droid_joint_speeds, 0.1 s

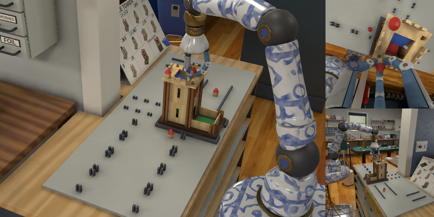R joints 29 19 -3 84 -2 77 68, 449 -259 255, -3 -5 -100, -17 -98 5, 13, tips 0 -13 145, 14 8 146, -13 7 146. Torso joints 529. Base. Camera 62 980 991, 30 -77 -57, -92 -39 4

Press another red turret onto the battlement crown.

[-0.01, -0.03, 0.00, 0.07, 0.00, -0.04, 0.01, 0.89, 0.000, 0.000, 0.000, 0.000, 0.000, 0.000, 0.000, 0.000, 0.000, 0.000, 0.000, 0.000, 0.00]
